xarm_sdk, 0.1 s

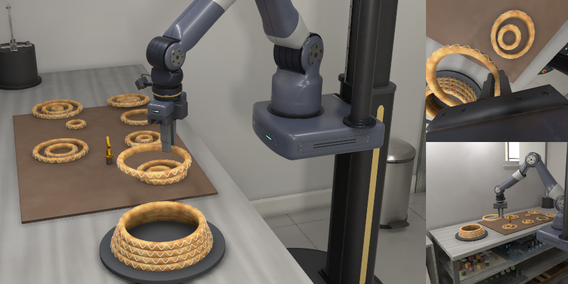R 491 224 126, 0 -1 -100, -66 -75 1, 13. Base. Camera 808 1578 725, -28 -88 -39, -95 30 0
arm.set_servo_cartesian([490.7, 224.4, 125.5, 179.4, -0.5, -41.2])
arm.set_gripper_position(102)
base.move(0.0, 0.0, 0.0)

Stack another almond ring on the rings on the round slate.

arm.set_servo_cartesian([497.8, 285.0, 125.7, 180.2, -0.1, -42.7])
arm.set_gripper_position(3)
base.move(0.0, -0.2, 0.0)
